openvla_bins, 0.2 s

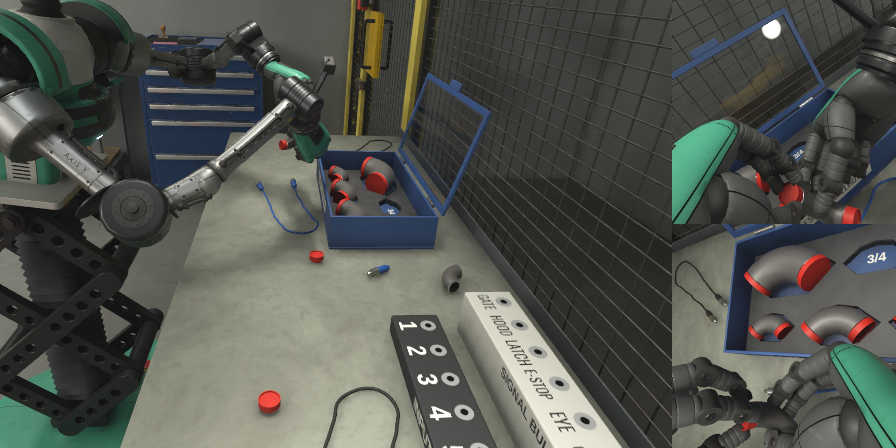R -84 -188 1045, -53 -8 84, 69 53 49, 14, tips 14 32 124, 24 60 126, 5 61 126, -10 43 56, -22 42 51. L -84 -227 1049, 11 98 16, -96 7 26, 11, tips 15 -34 123, 26 -59 125, 6 -61 125, -10 -43 56, -22 -42 51. Base. Camera 462, 5 -89 -45

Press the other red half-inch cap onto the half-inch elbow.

128 128 128 128 128 128 2 128 129 127 128 128 128 128 128 128 128 128 128 128 128 128 129 131 129 128 128 128 0 128 128 128 128 128 128 128 128 128 128 128 128 128 128 128 128 128 128
